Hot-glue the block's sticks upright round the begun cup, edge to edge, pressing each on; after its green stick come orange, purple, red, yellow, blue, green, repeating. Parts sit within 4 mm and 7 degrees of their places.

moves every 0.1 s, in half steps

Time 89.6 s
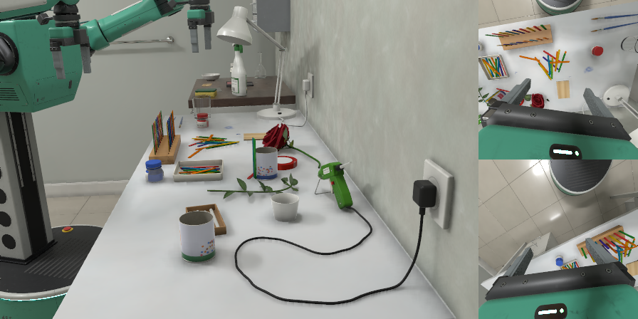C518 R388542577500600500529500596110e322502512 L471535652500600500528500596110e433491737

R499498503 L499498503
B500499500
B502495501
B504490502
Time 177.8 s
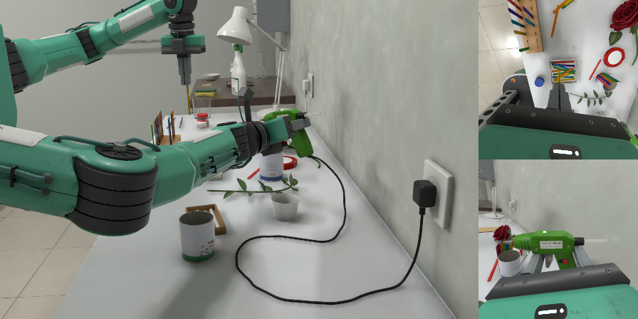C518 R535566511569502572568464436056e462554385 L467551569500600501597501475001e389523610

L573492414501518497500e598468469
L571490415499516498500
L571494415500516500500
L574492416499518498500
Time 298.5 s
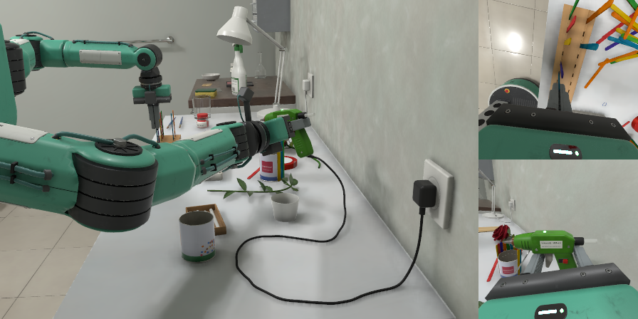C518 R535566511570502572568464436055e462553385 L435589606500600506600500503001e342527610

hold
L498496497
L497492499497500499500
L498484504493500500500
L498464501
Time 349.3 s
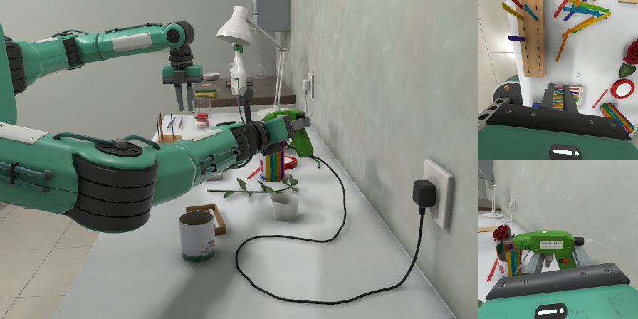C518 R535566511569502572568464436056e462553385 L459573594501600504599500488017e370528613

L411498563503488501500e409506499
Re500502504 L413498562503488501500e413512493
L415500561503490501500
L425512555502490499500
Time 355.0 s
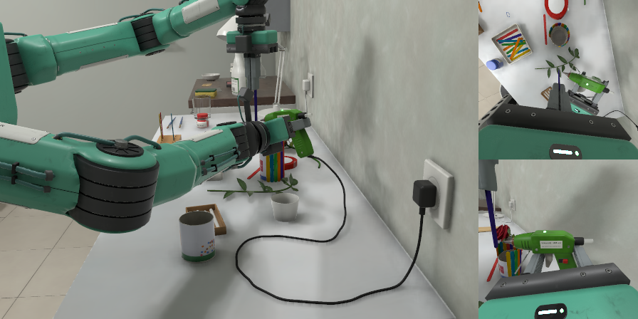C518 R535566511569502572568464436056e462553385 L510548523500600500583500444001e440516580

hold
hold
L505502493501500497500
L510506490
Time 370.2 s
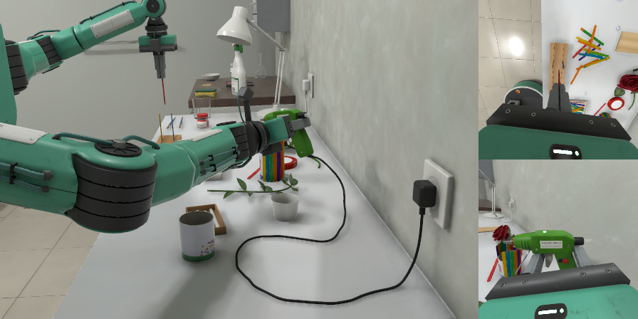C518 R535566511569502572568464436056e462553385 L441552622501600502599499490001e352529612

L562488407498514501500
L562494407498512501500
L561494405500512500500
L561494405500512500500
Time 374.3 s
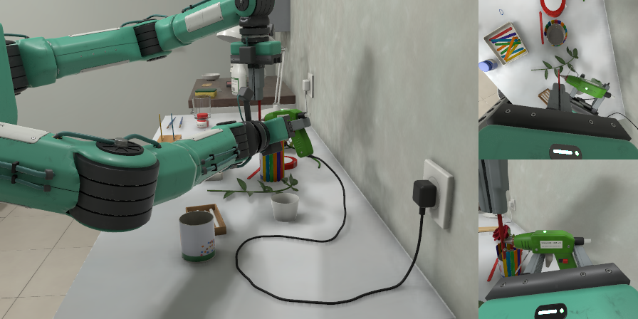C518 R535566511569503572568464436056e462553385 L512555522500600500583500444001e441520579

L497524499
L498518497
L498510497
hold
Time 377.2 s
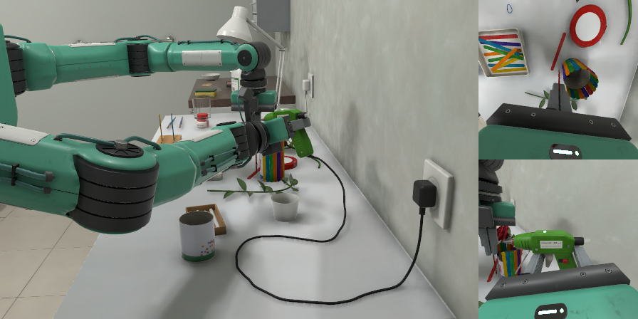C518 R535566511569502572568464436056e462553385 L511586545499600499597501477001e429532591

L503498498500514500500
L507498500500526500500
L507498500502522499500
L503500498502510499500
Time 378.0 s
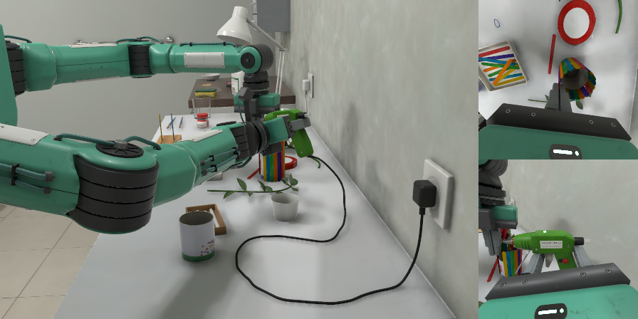C518 R535566511569502572568464436056e462553385 L513588546499600499591500459001e430533590

L500506500500496500500
L500506500500490500500
L500504500502484499500
L502504499502482499500
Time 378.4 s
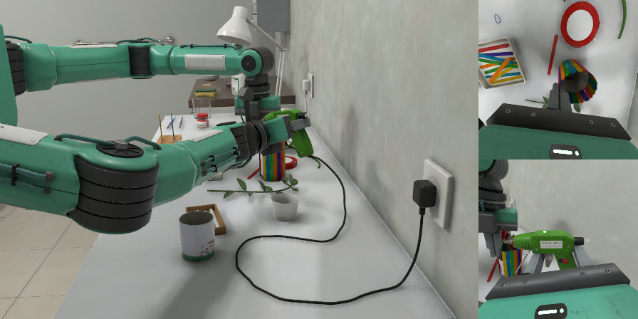C518 R535566511569502572568464436056e462553385 L513590547500600500594500467001e430534590

L501502497500482500500
L501500497500484500500
L499500498
L499498498500498500529
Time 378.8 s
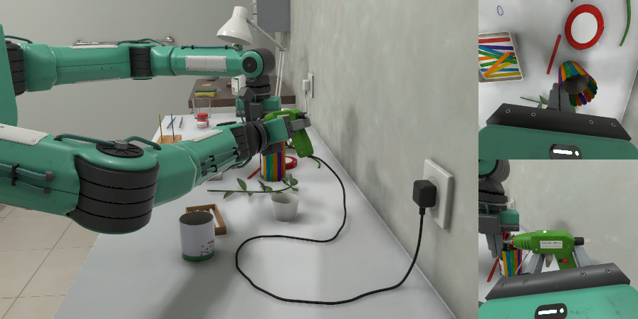C518 R535566511569502572568464436056e462553385 L514590547499600500597501475002e431534590

hold
hold
hold
L497498499
L500506504502496499500
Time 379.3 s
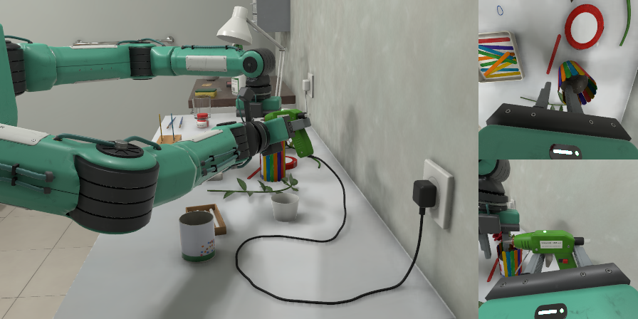C518 R535566511569502572568464436056e462553385 L514590547499600500597501475030e431534590

L502516508501494497500
L502532508
L501542506500498500500e506512494
L501538502
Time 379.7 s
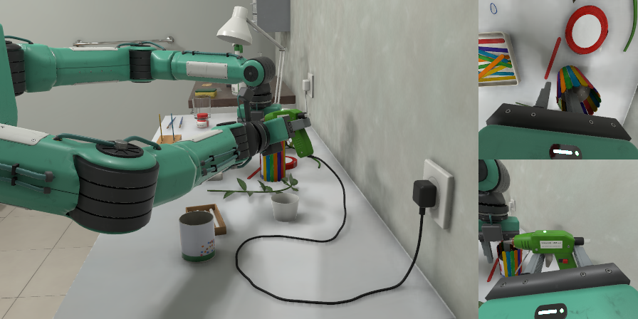C518 R535566511569502572568464436056e462553385 L514596549500600500598500478030e430536590

L499524498
L496512498
hold
hold
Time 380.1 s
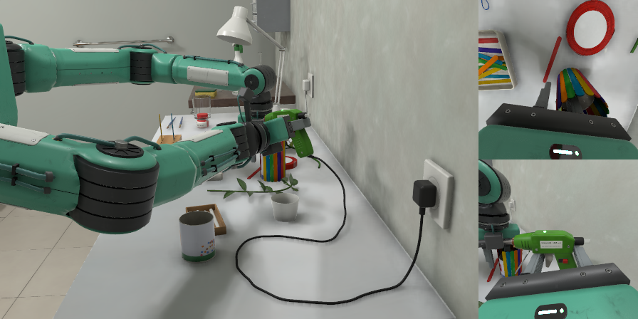C518 R535566511569502572568464436056e462553385 L514601549500600500598500479030e430537589

L499496498502500499477
hold
L499496498500500500500
hold
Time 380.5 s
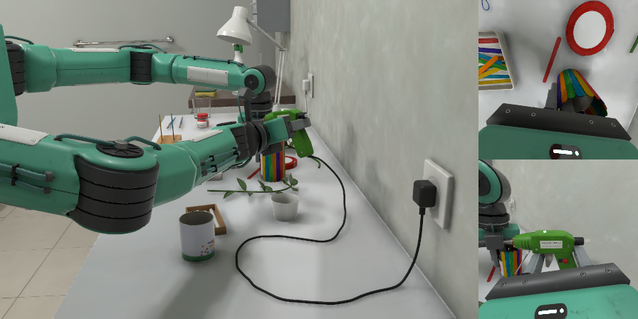C518 R535566511569502572568464436056e462553385 L515601549500600500598500478006e431537589

hold
L497496499500508500500
L497496502500516500500
L498498504500518500500
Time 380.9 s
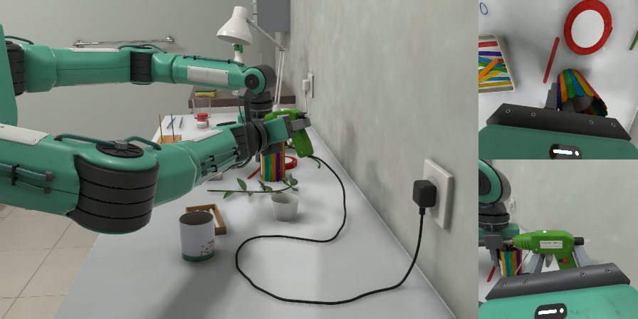C518 R535566511569502572568464436056e462553385 L515601549500600500596500473006e430537590

L498498504500518500500
L498496504500518500500
L499496503502516499500
L498498501502510499500
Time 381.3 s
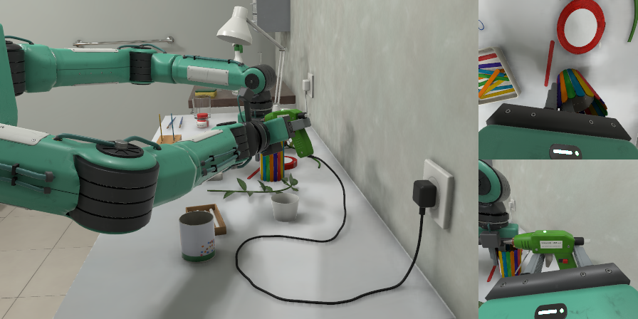C518 R535566511569502572568464436056e462553385 L515601550500600500592500461006e430537590

hold
hold
L498496497500500500514
hold
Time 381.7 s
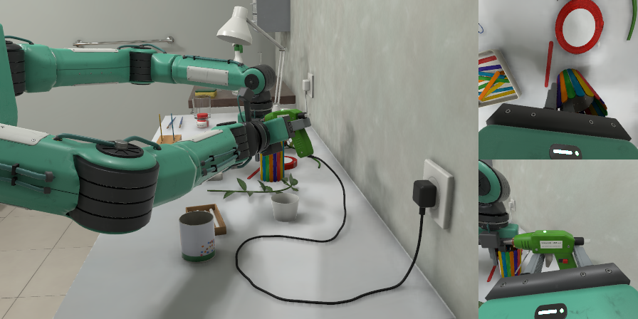C518 R535566511569502572568464436056e462553385 L514601550500600500591500459017e430537590

hold
hold
L497496499
L497484499
L497468499
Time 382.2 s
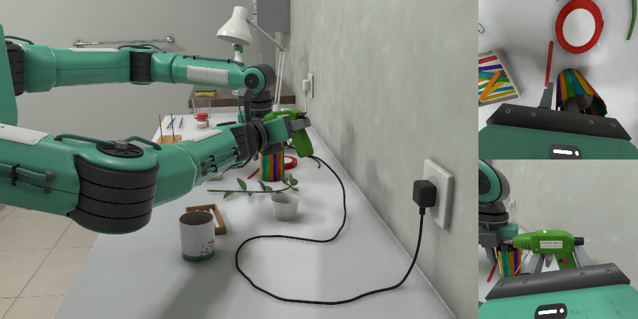C518 R535566511569502572568464436056e462553385 L514600550500600500591500459020e430537590

L499440498
L498416497500498500500e503470498
L496400498496494500500e504462500
L489400502490492503500
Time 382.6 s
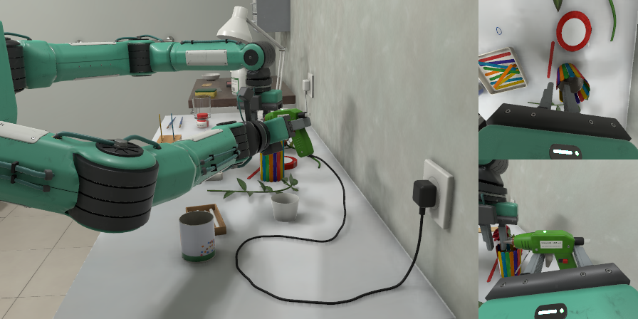C518 R535566511569502572568464436056e462553385 L514584550500600499592499461020e430531591

L466428524489490504500
L441456550488488503497
L424482565488488503500
L420494569488490503500
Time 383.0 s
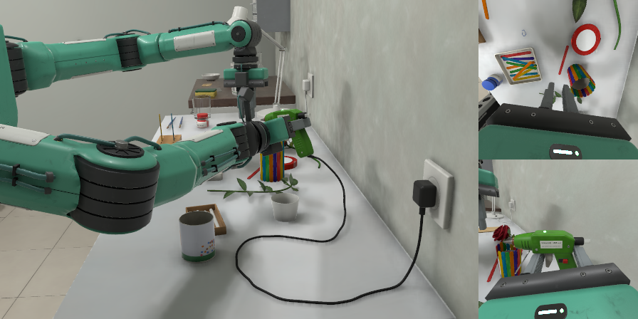C518 R535566511569502572568464436056e462553385 L504573560498599490595498469017e418529599

L422498568488490503500
L423496567488490503500e415498537
L422498566490490503500e417494532
L419498568490490503500
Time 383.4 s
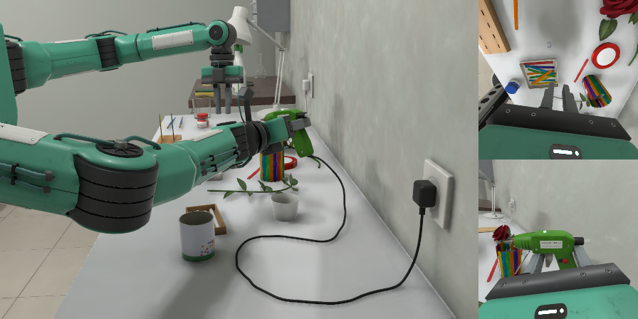C518 R535566511569502572568464436056e462553385 L487573575498598481597498476017e398529608

L420498569488490503500
L422496568488490503500
L422496568489490502500
L423496567489492502500
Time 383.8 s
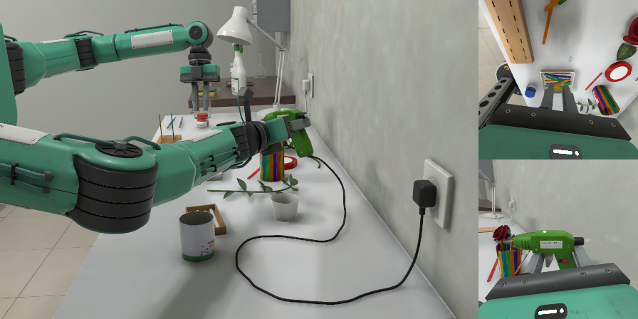C518 R535566511569502572568464436056e462553385 L470573591498596472599497484017e378528612

L422496568490490503500
L422498568489490504500
L422498568488490503500
L422496568489490502500
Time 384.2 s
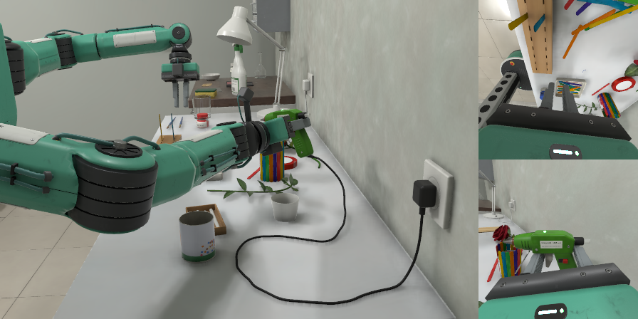C518 R535566511569502572568464436056e462554385 L454573607499593464600498492017e362527613

L422496568490490503500e448502498
L425498566490490503500
L434508559489490502500
L445520548489490502500
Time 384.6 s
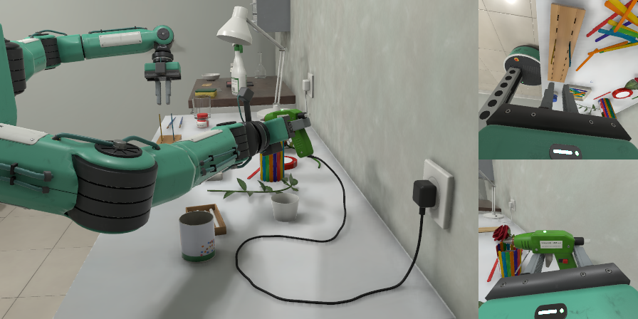C518 R535566511569502572568464436056e462554385 L440573620500590457600499499017e351527612

L467526526493494500500
L488526507496496500500
L498514497
hold
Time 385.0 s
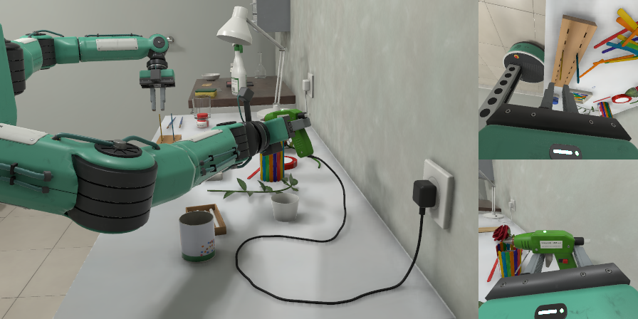C518 R535566511569502572568464436056e462554385 L434579625502588452600500503017e349526611

L499498498
hold
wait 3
L499504498
L499512498500502500500
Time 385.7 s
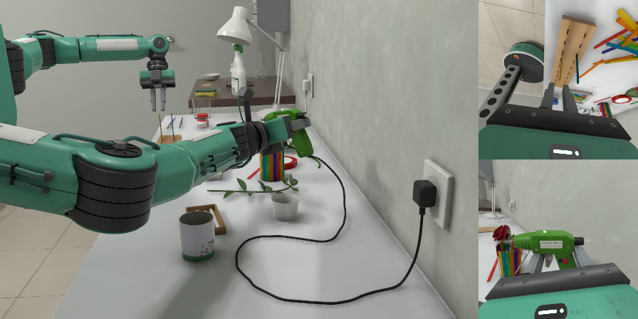C518 R535566511569502572568464436056e462554385 L434579625502588452600500503017e349526611

L499516498
L497514499
L497506499
hold
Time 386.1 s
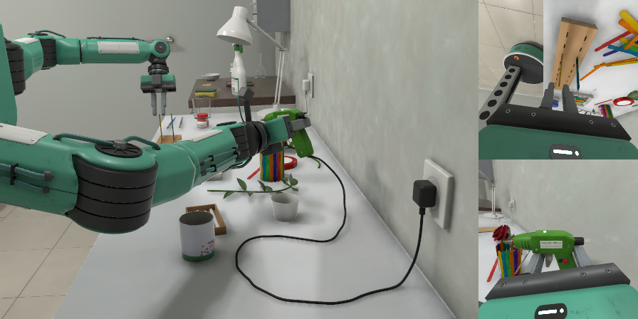C518 R535566511569502572568464436056e462554385 L434583626501588452600500502017e349526612

L499498498
L499498498500502500483
hold
hold
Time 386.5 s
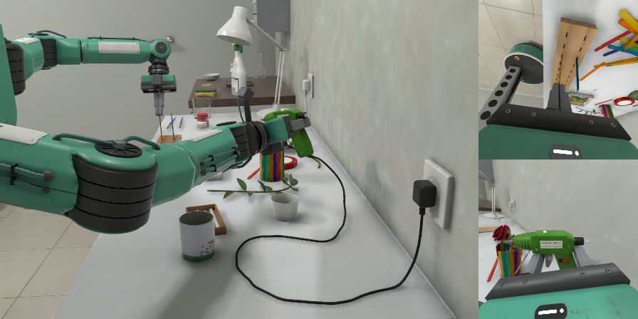C518 R535566511569502572568464436056e462554385 L435583626501588452600500502001e350526612

hold
L497494499499500498500
L497490502495500499500
L498474504493500500500
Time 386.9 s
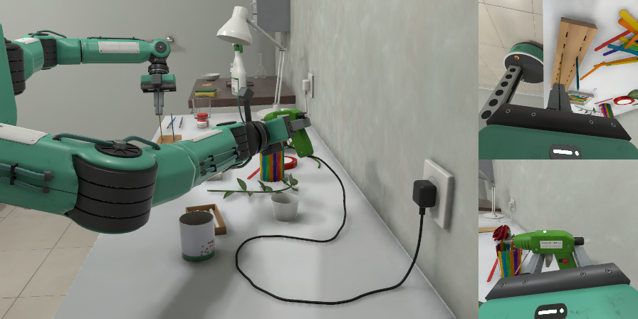C518 R535566511569502572568464436056e462554385 L434582626501587450600500502001e350526612

L498452501
L498426497
L498404497
L498406497500502500500
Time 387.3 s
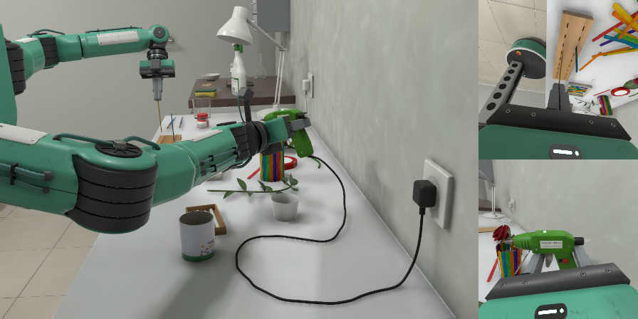C518 R535566511569502572568464436056e462554385 L434567626501586449600500502001e351526612

L498428497500506500500
L498442497500508500500
L498446497500506500500
L504448486500506500500e522488501
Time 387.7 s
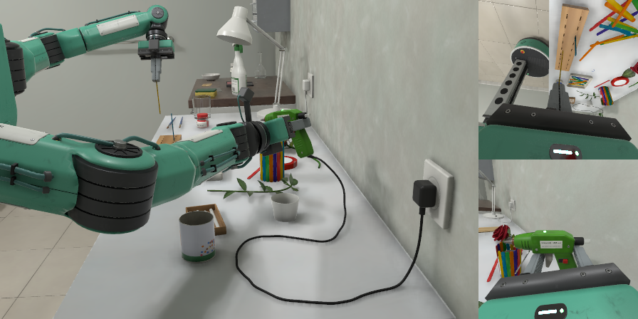C518 R535566511569502572568464436056e462554385 L434554626499586449600500497001e354526612

L524452458500510500500e531478501
L546460432500514500500e543480503
L559476418498514501500e553500504
L562488411498514501500
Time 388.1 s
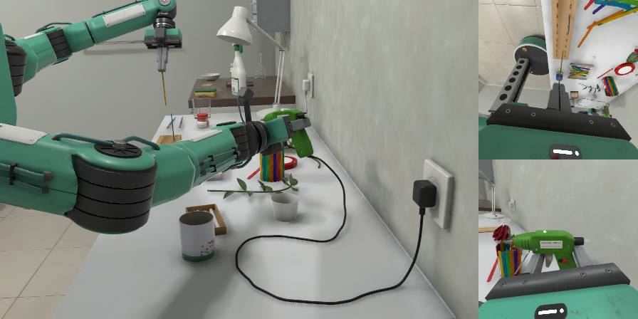C518 R535566510570502572568464436056e462554385 L443546614494586449599500488001e361523613

L562494411499514498500
L562494411499512498500
L561492409500512500500
L561492409500514500500
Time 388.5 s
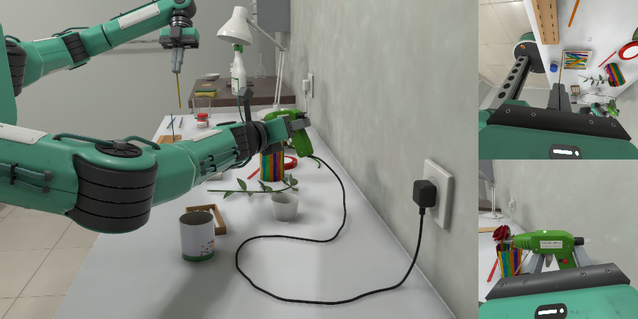C518 R535566511569502572568464436056e462554385 L457545594489586450598500478001e375528613

L562494411497514499500
L562494411497512499500
L562494411500512500500
L562494411500512500500
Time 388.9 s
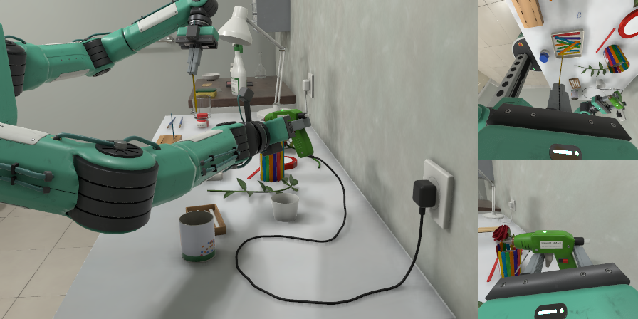C518 R535566511570502572568464436056e462553385 L471544575483585451595500469001e394533609

L562494411499512498500
L562494411499512498500e590506464
L560492412500512500500e586488462
L561492409500514500500e583472459
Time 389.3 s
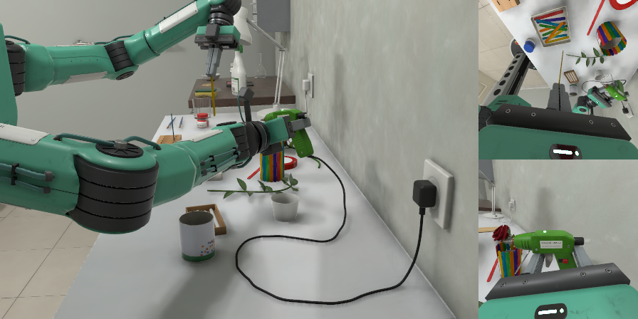C518 R535566511570502572568464436056e462553385 L485543556479585452591500460001e413534601

L561494409499514498500e576464459
L562494411499512498500e578470451
Re499504505 L561494414500512500500e580478442
L559496418500512500500e573474439
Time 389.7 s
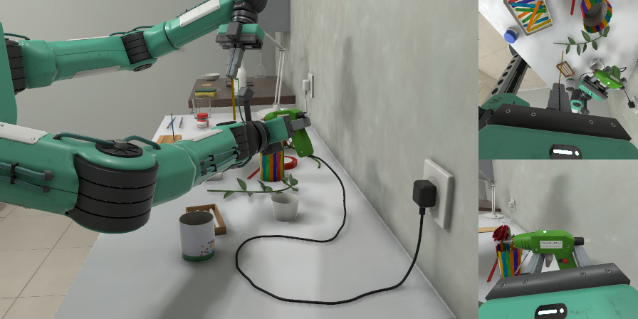C518 R535566511569502572568464436056e462553385 L498542536474585455587500450001e430527590

L552496431499510498500e562480443
L545494446499508498500e554486446
L535496464
L524496477500502500500
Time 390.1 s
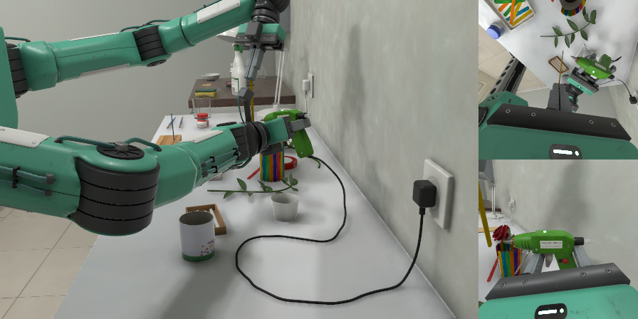C518 R535566511569502572568464436056e462554385 L509542524471585456584500445001e441523579

hold
L500498496
hold
hold
hold
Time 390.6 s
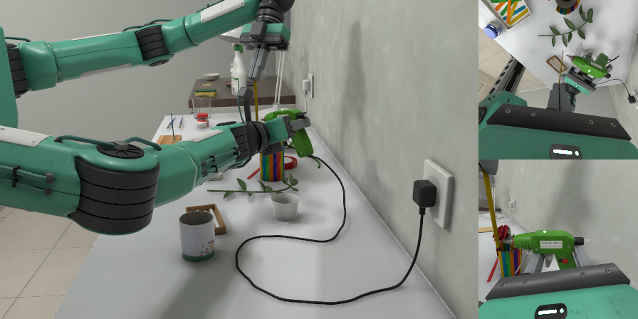C518 R535566511569502572568464436056e462554385 L510542523471585456583500445001e443523578

L504500495500502500500
L511504491499502503500e517494481
L510506490
L503508494
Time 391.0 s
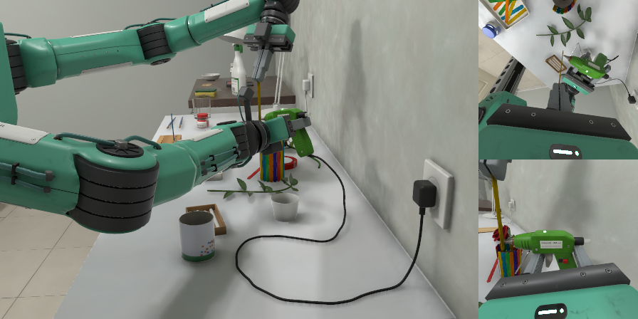C518 R535566510569502572568464436056e462553385 L513543522469584456583501444001e444522576

hold
hold
hold
R496496498500500500490
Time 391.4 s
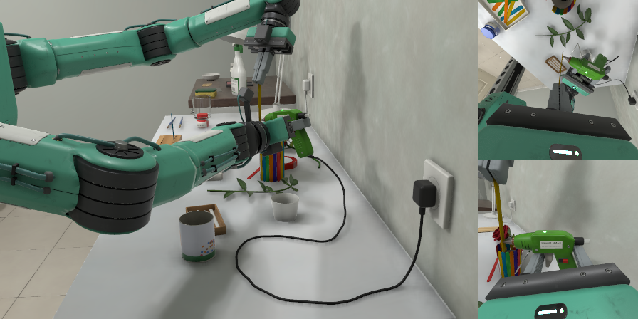C518 R535566511569502572568464436056e462553385 L513544522469584456583501444001e444522576

hold
hold
hold
R499496498499500498503 L498504497
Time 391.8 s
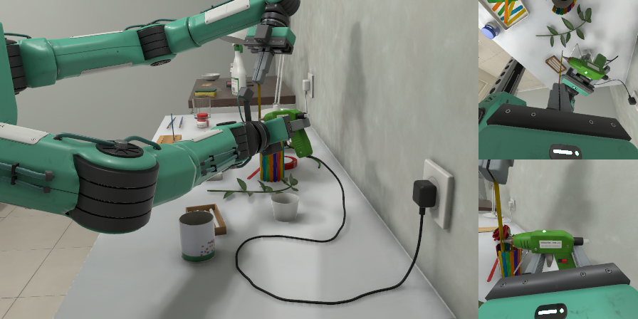C518 R535566511570503572568464436053e462553385 L513544522469584456583501444001e444522576

L498514497
L497522499
L497528499
L499528498
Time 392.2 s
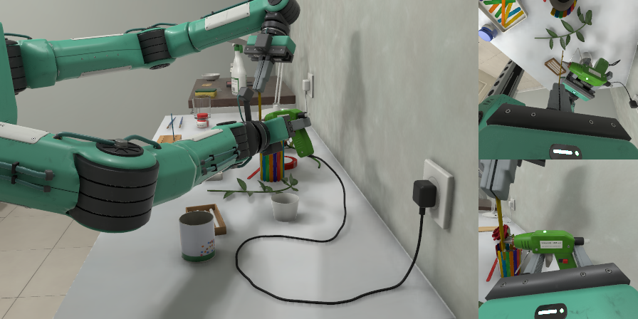C518 R535566511570502572567463436056e462553385 L513550522469584456583501444001e444525576

L498522497
L496514498
hold
hold
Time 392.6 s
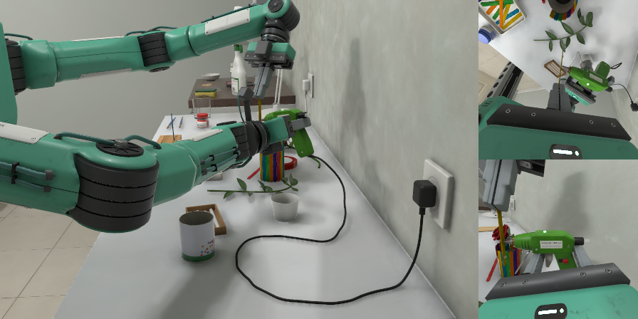C518 R535566511570502572567463436056e462553385 L513553522469584456583501444001e444527577

R496498498500500500491 L498496497
hold
hold
R497496499
R497496499502500499503
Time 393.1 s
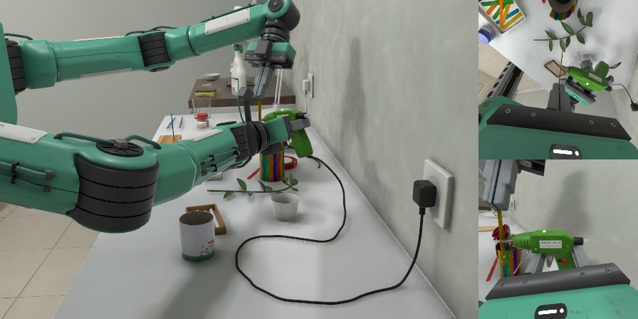C518 R535566510570503572567463436053e462553385 L513553522469584456583501444001e444527577

L499502498
L496506500
L485504513500498500500
L474502531500494500500
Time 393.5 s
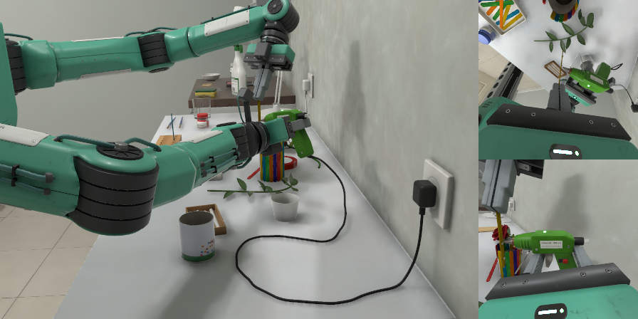C518 R535566510570502572567463436056e461554385 L512554523469584456583501444001e442528578

L473498562499486498500
L476498587500478500500e450500550
L481516592498470501500e446504550
L486540580498466501500
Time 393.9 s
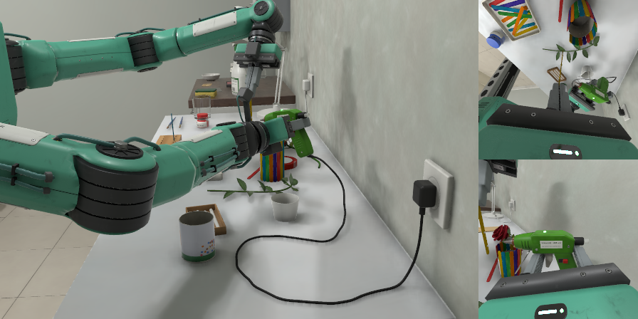C518 R535566511570502572567463436056e462554385 L507555540477584451591501458001e431528589

L495570547501470502500
L504586514500474500500
L510582497500482500500
L514566496
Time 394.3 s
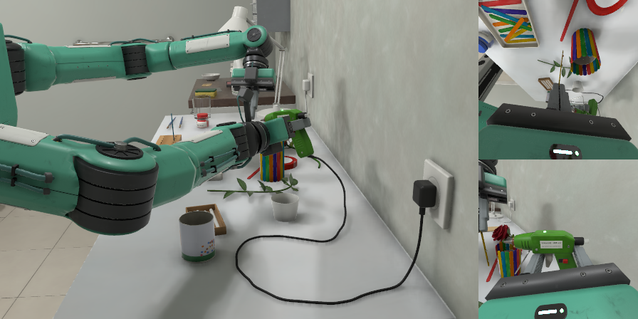C518 R535566510570502572567463436056e462554385 L508572546486584447597501476001e424535594

L516546495502498499500e518510487
L513532495
L505514497
hold
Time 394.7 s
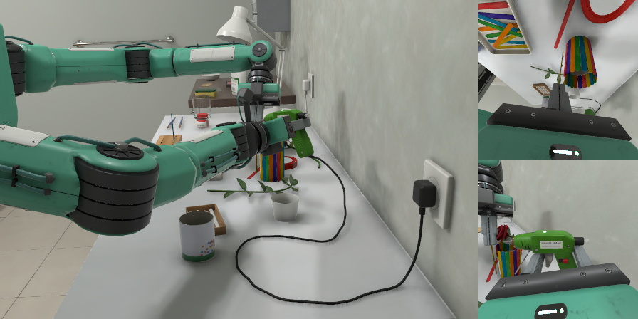C518 R535566511570502572567463436056e462554385 L511581546486584447597501477001e426537593

hold
L499496498
hold
hold
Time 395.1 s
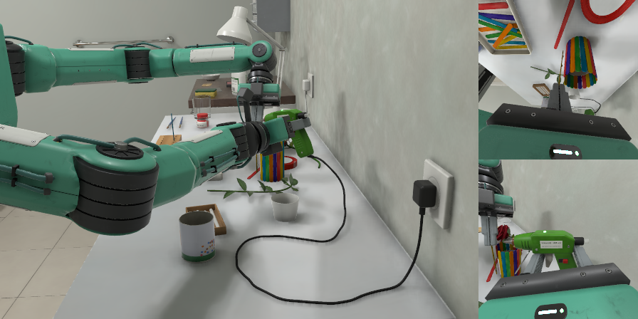C518 R535566511570502572567463436056e462554385 L511581546487584447597501477001e426537593

hold
L499498498500510500500
L499500498500520500500
L501502497501524502500
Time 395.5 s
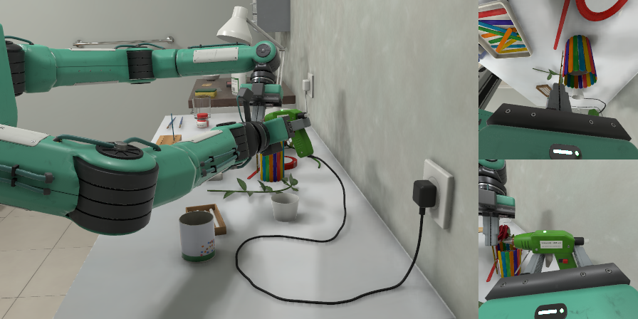C518 R535566511570502572567463436056e462554385 L511581546481584449595501468001e429537591

L501502497503524501500
L501502497500528500500
L501502497500530500500
L503504498500524500500
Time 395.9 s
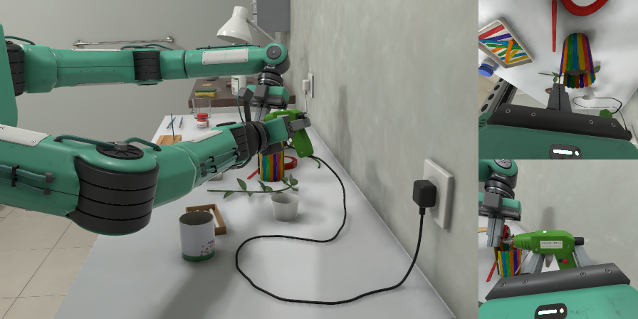C518 R535566511570502572567463436056e462554385 L512582546471584454586502449001e435538586

L502502499500518500500
L499502503502516499500
L499502503502518499500
L499500503500514500500
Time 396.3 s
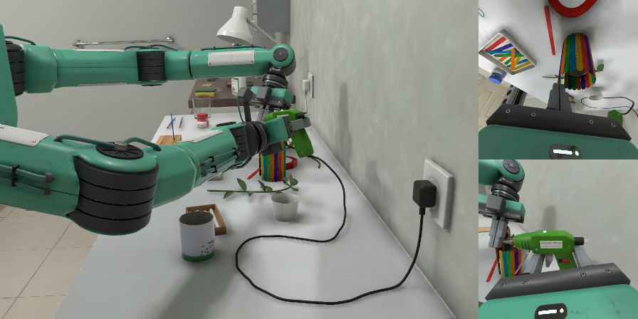C518 R535566511570502572567463436056e462554385 L513583547465584458579502438001e438538582

L499500503
L498500501500490500500
L499500498502476499500
L501500497502468499500e482500517
